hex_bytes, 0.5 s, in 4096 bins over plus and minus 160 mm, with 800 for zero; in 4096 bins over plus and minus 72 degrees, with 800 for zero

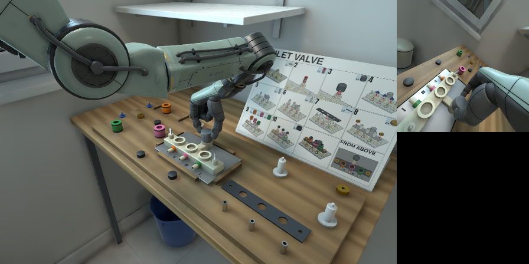R 17 362 608, 0 100 0, -76 0 65, 18, tips 19 30 149, 20 81 150, 8 52 89, -14 49 79. Base. Camera 448, -1 52 86, 100 2 0

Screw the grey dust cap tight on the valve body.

7FA7F58097FE807C24FCE80384F7F68087B97F88028037AB8008017C9800800800
